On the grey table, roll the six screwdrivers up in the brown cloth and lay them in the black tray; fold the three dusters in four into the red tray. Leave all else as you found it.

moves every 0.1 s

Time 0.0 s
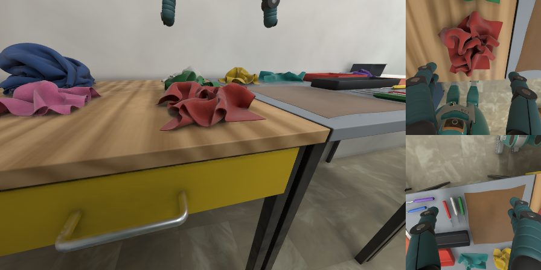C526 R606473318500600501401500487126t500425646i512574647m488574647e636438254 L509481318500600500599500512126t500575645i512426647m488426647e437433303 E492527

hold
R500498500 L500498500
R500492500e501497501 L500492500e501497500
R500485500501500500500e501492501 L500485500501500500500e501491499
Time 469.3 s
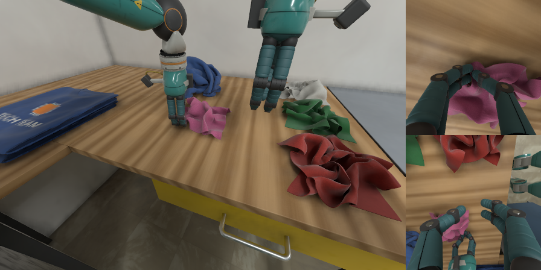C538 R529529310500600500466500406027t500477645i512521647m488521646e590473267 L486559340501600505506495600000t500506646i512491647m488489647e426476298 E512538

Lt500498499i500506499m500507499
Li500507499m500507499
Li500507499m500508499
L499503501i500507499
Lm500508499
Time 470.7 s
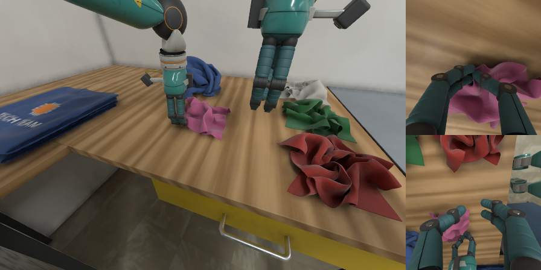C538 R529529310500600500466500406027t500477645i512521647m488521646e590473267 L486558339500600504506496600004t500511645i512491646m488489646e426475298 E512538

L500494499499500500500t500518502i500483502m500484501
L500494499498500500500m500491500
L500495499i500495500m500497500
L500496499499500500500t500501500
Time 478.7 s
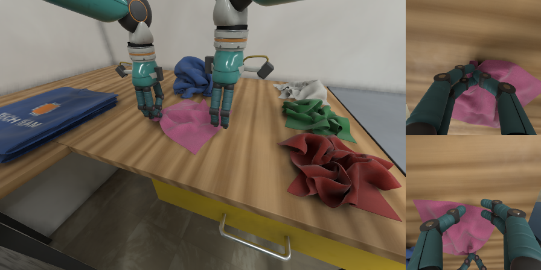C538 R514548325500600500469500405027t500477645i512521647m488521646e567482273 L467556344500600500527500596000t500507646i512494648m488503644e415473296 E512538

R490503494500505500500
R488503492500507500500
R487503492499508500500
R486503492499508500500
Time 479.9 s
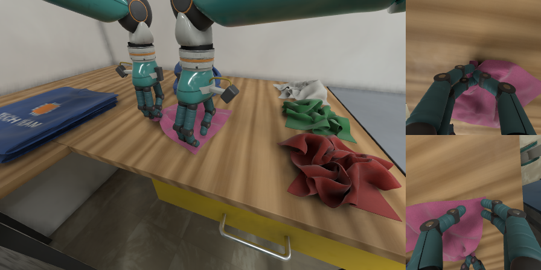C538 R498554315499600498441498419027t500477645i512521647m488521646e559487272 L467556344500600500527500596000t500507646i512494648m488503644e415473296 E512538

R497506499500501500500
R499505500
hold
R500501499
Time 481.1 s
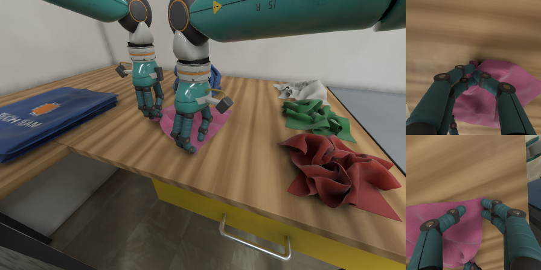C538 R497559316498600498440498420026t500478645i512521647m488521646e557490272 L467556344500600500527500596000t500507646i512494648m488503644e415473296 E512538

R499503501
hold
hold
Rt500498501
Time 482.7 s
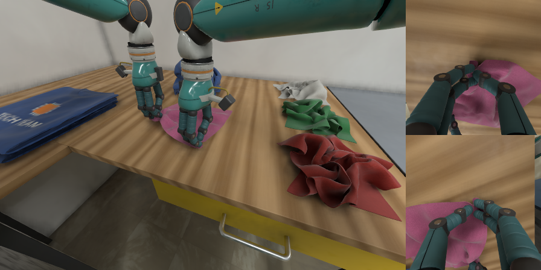C538 R498559319498600498440497420000t500491645i512508647m488507647e556489272 L467556344500600500527500596000t500507646i512494648m488503644e415474296 E512538

Rt500504500m500495500
Rt500505500m500495500
Rt500503499i500496499m500497499
Rt500509496i500490497m500492496
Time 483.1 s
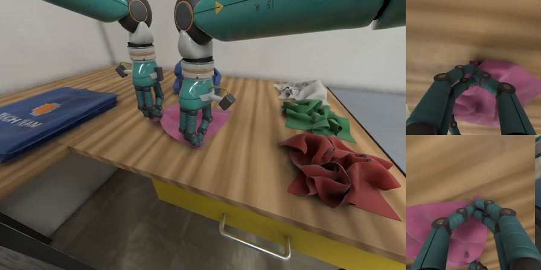C538 R498559319498600498440497420000t500493646i512508647m488506648e556489272 L467556344500600500527500596000t500507646i512494648m488503644e415474296 E512538

Rt500514493i500486495m500487494
Rt500515492i500487494m500486493
Rm500490495
Ri500492496
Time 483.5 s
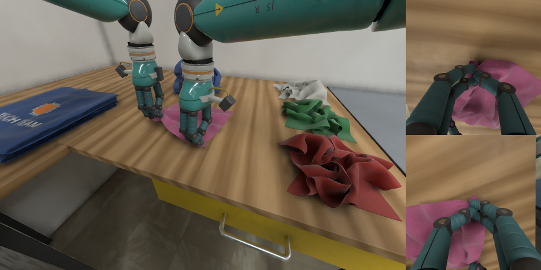C538 R498559318498600498440497420000t500499643i512501645m488501645e556490272 L467556344500600500527500596000t500507646i512494648m488503644e415473296 E512538

hold
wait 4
R501499500501499500500 L500500500
R502497500 L500499500
R503495500501498499500 L500497499
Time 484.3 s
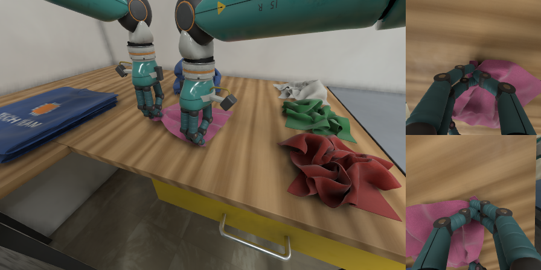C538 R499559318498600499441498419000t500499643i512501645m488501645e557489272 L467556344500600500527500596000t500507646i512494648m488503644e415473296 E512538

R503493500501498499500 L499496499
R503492500501497499500 L499496499
R503492501501497499500 L499496499
R503492501500497500500 L499495499
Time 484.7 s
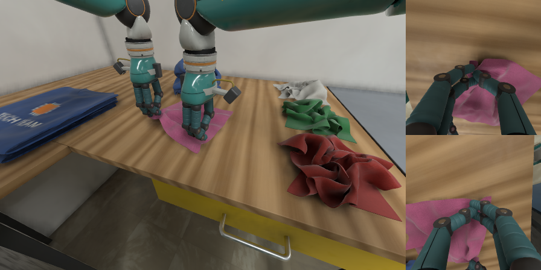C538 R500555319500600500445500417000t500499643i512501645m488501645e559487272 L467554343500600500527500596000t500507646i512494648m488504644e414472295 E512538

R504493501500497500500 L498495499
R504493502500497500500 L498495499
R504493502500497500500t500508496i500493497m500492496 L499496499
R503494501500497500500t500506497i500495498m500494497 L499496499
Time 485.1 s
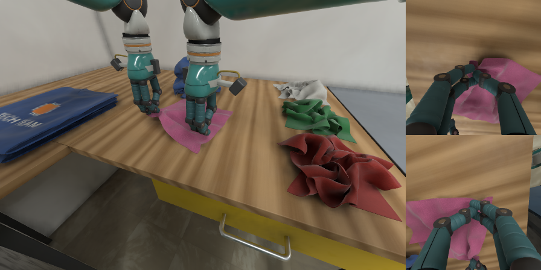C538 R502552319500600500449500414000t500499643i512501645m488501645e560485273 L466552343500600500527500596000t500507646i512494648m488504643e413471295 E512538

R503495500t500499500i500500501m500499499 L499497499
R502496501500499500500t500496501i500502501m500502501 L499498500
R501498501500499500500i500502501 L500498500
Ri500502500 L500499500
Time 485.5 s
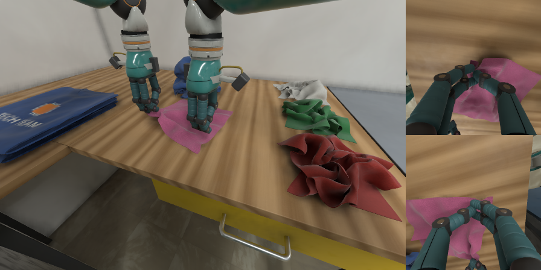C538 R503551319500600500451500413000t500497643i512502646m488502646e561484273 L466551343500600500527500596000t500507646i512494648m488504643e412470295 E512538

R501500500m500501500
hold
Ri500502501
hold
Rt500497501i500502501m500502501
Ri500503501
R497501499499501500500t500491501i500508501m500508501
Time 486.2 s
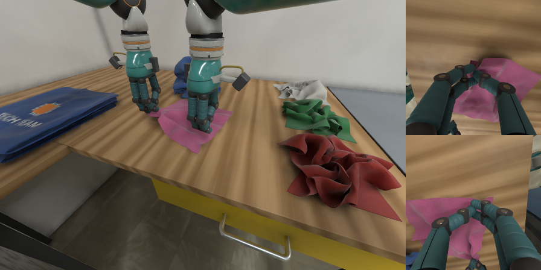C538 R503551319500600500450500413000t500497643i512503646m488503646e561484273 L466551343500600500527500596000t500507646i512494648m488504643e412470295 E512538

R495501498499502500500t500480502i500517502m500517502
R495501498499502500500t500479501i500523501m500520501
R495501498499502501500t500482501i500519501m500520501
R495502498499502501500i500511500m500512500
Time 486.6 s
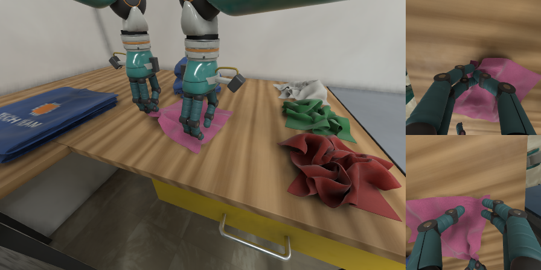C538 R501551319499600499448498415034t500474645i512526647m488524648e560485273 L466551343500600500527500596000t500507646i512494648m488504643e412470295 E512538

R495503498500502500500
R496504498500502500500t500499500i500501499m500502499
R497504499m500500499
R497504499t500501500
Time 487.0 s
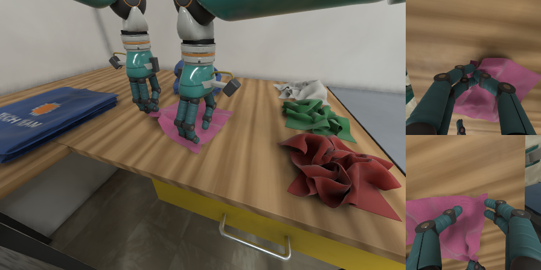C538 R499553318499600498446498416039t500471645i512528647m488527647e558486273 L466551343500600500527500596000t500507646i512494648m488504643e412470295 E512538

R497505499499501501500i500499500
R498506499
R498505500m500499500
R499505500
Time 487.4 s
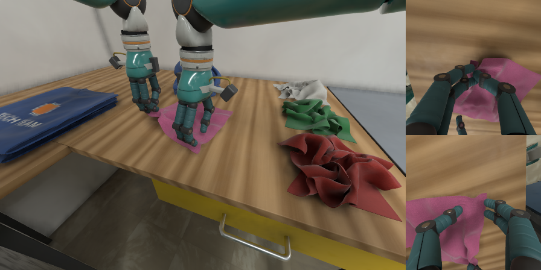C538 R498555318498600497445497416038t500472645i512527647m488527647e557487272 L466551343500600500527500596000t500507646i512494648m488504643e412470295 E512538

R500505500
R500506500
R500506500
R500506500
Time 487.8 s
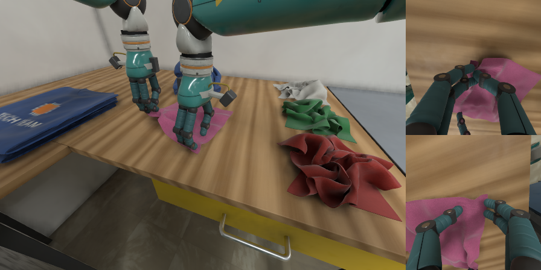C538 R498557318498600497445497417038t500472645i512527647m488526647e557488272 L466551343500600500527500596000t500507646i512494648m488504643e412470295 E512538

R500506500
R500506500
R500505500
R499503500t500501501
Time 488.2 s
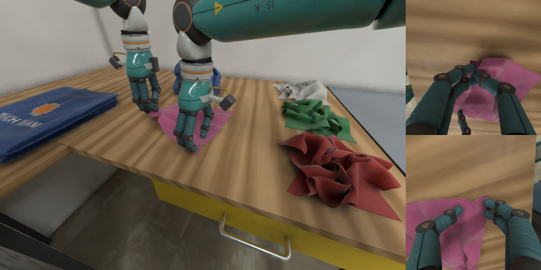C538 R498559318498600498445497416037t500472645i512527647m488526647e556489272 L466551343500600500527500596000t500507646i512494648m488504643e412470295 E512538

hold
hold
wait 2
R500503500t500504500i500496500m500496500
Rt500505500i500495500m500495500
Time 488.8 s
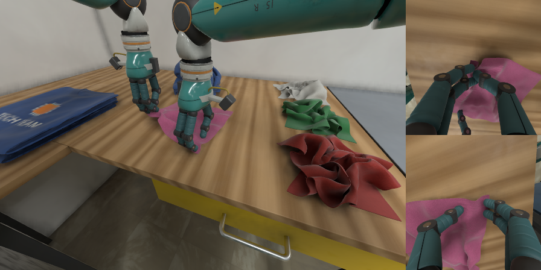C538 R498559318499600498445498417033t500474645i512525647m488525647e556489272 L466551342500600500527500596000t500507646i512494648m488504643e412470295 E512538

R500503500i500495500m500495500
R500503500t500504500i500495500m500495500
Rt500504500i500495500m500495500
R500503500t500504500i500495500m500495500
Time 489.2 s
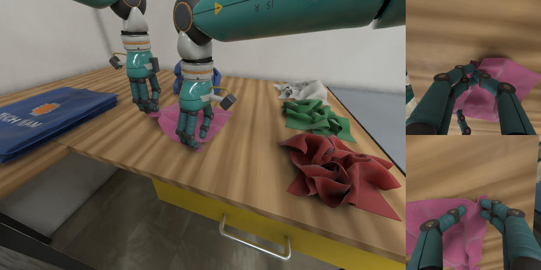C538 R498559319499600498445498417024t500478645i512520647m488519647e556489272 L466551342500600500527500596000t500507646i512494648m488504643e412470295 E512538

Rt500504500i500495500m500495500
Rt500504501i500495500m500495500
R500502500i500495500m500495500
Rt500504501i500495500m500495500
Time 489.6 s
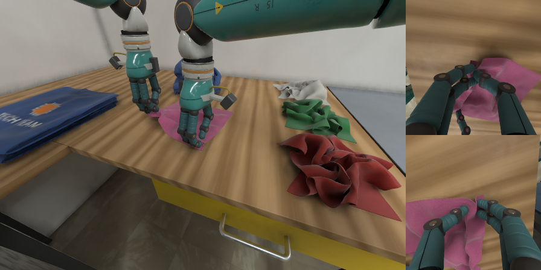C538 R499559319499600498445498417013t500483645i512514647m488513647e556489272 L466551343500600500527500596000t500507646i512494648m488504643e412470295 E512538

R500503500t500505500i500495500m500495500
R500503500t500505500i500495500m500495500
R500503500t500505500i500495500m500495500
Rt500504500i500494500m500494500
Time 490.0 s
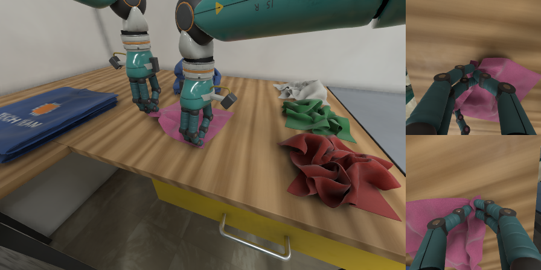C538 R499559319498600498445497416003t500488645i512508647m488509647e556489272 L466551343500600500527500596000t500507646i512494648m488504643e412470295 E512538

R500503500t500505500i500494500m500494500
Rt500505500i500494500m500493499
Rt500501500i500494500m500493499
Rt500507497i500494497m500493497
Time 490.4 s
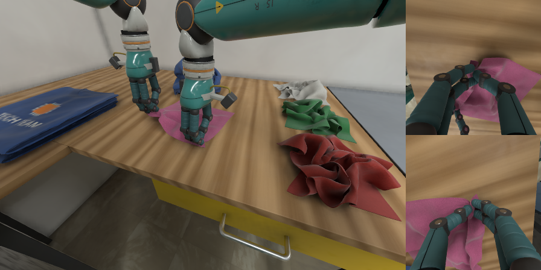C538 R499559319498600498445497416000t500489646i512505648m488506648e556489272 L466551343500600500527500596000t500507646i512494648m488504643e412470295 E512538

Rt500513494i500489495m500488495
R501504500500501500500t500518492i500487493m500485493
hold
Rt500517492
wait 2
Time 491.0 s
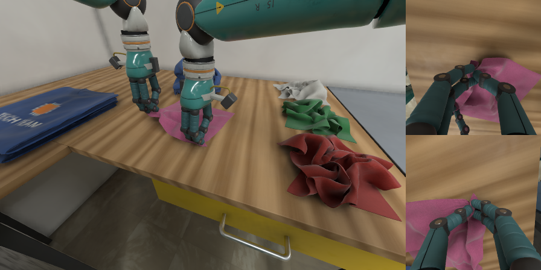C538 R499559319498600498444497417000t500490646i512504647m488504647e556489272 L466551343500600500527500596000t500507646i512494648m488504643e412470295 E512538

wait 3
R501499500500499500500 L500499500
R502494500501497499500 L500498500
R503487502501496499500 L500494500
R503482503501496499500 L499491499e498491499
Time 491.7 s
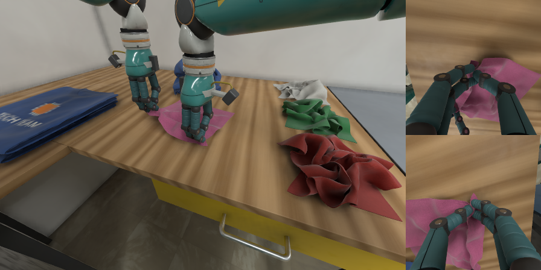C538 R500556320499600499448499415000t500491646i512504647m488504647e557487272 L466549342500600500527500596000t500507646i512494648m488504643e412469295 E512538

R504481503501496499500 L498489499500499500500
R503481503500495500500 L497488499
R503481503500495500500 L498487499499499500500
R503481503500496500500 L498486499500499500500
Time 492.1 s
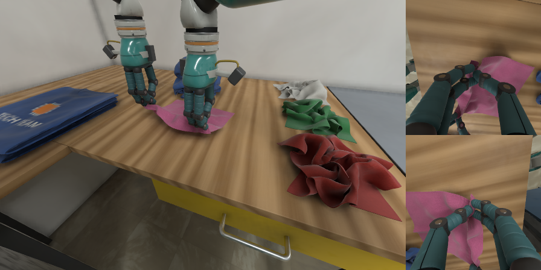C538 R501548321500600500454500411000t500491646i512504647m488504647e559482273 L465544342500600500526500597000t500507646i512494648m488504643e410466294 E512538

R503481503500496500500 L497485499500499500500
R503481503500496500500 L497484499500499500500
R503481503500496500500 L497485499500499500500
R503482504500496500500 L497485499499498500500
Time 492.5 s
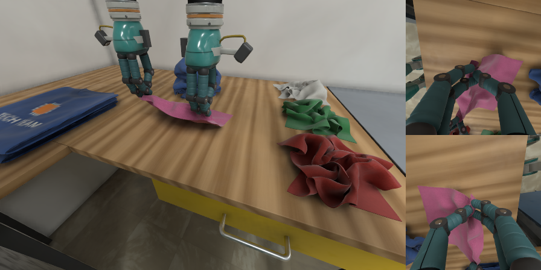C538 R502540322500600500458500409000t500491646i512504647m488504647e560478274 L464538342500600500525500597000t500507646i512494648m488504643e408462293 E512538

R503481504500496500500 L498485499
R503481503499496500500 L498484499500499500500
R502481503499496500500 L497484499500499500500
R501481503500496500500 L496484499500499500500
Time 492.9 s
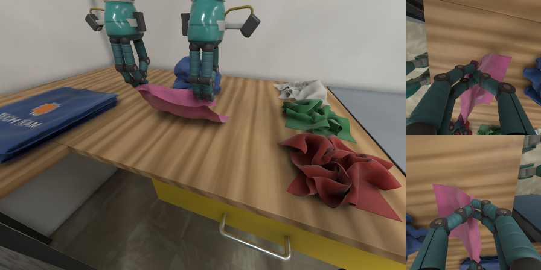C538 R504531324500600500465500406000t500491646i512504647m488504647e560473275 L462530341500600500522500598000t500507646i512494648m488504643e407459292 E512538

R500482503500496500500 L496483498500499500500
R500481504500496500500 L496482498500499500500
R499481504500497500500 L495482498500499500500
R498481503500497500500 L495482497500499500500
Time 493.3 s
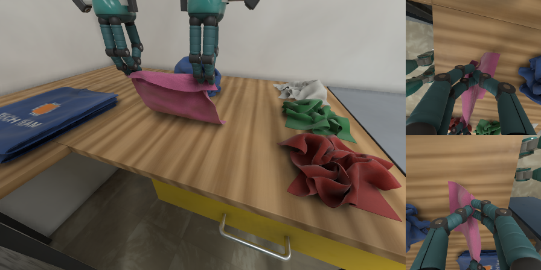C538 R503522325500600500470500405000t500491646i512504647m488504647e559468275 L460522340500600500521500598000t500507646i512494648m488504643e404455291 E512538

R497481503500497500500 L495481497500499500500
R497481504500497500500 L495481497499499500500
R497481503500497500500 L495482498499499500500
R498481503500497500500 L495482498500499500500
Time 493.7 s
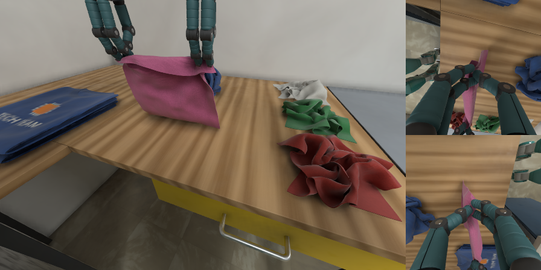C538 R502514327500600500474500403000t500491646i512503647m488504647e556463275 L458514339500600500519500598000t500507646i512494648m488504643e402451289 E512538

R498481503500497500500 L495481498500499500500
R498482504500497500500 L495481497500499500500
R498482503500497500500 L496481498500499500500
R498481503500497500500 L496482498500499500500
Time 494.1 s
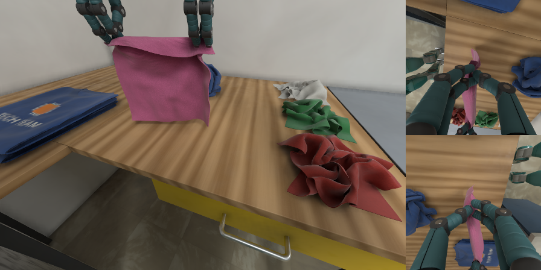C538 R501506328500600500479500402000t500491646i512503647m488504647e553458275 L456506338500600500518500598000t500507646i512494648m488504643e400448287 E512538

R498480503500497500500 L497481498500499500500
R498480502 L497481499
R499481502500499500500 L497481499
R500481502 L498481500e502489498
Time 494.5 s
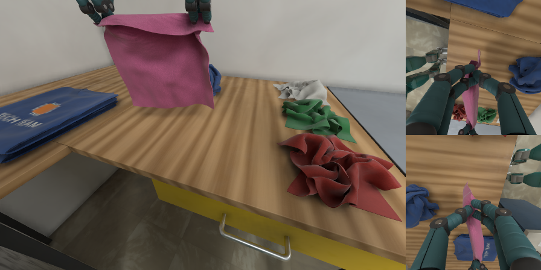C538 R501497329500600500482500402000t500491646i512503647m488504647e549453274 L455497337500600500517500599000t500507646i512494648m488504643e400445286 E512538

R500481501500499500500 L499480500
R499480501 L499480500
R499480501 L499481500
R499481501 L499481500500499500500
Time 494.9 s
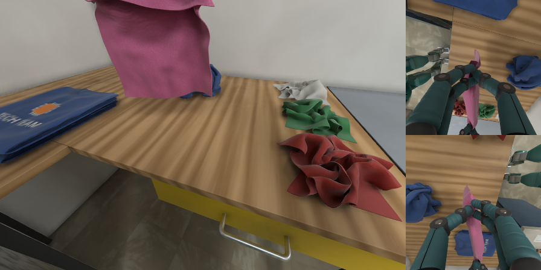C538 R500489329500600500483500401000t500491646i512503647m488504647e546448273 L454489337500600500517500599000t500507646i512494648m488504643e401441285 E512538

R499484501501499500500 L499484500
R500487500 L500487500
R500491500 L500491500
R500494501 L500494500
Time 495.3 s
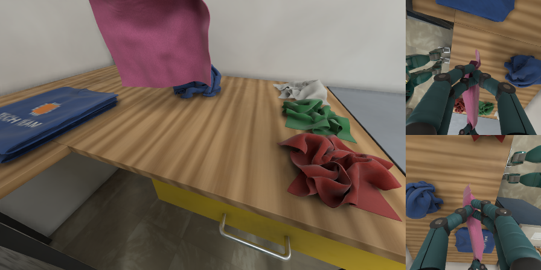C538 R500482330500600500484500401000t500491646i512503647m488504647e544444272 L454482337500600500516500599000t500507646i512494648m488504643e402438285 E512538

R500497501 L499497500
hold
hold
hold
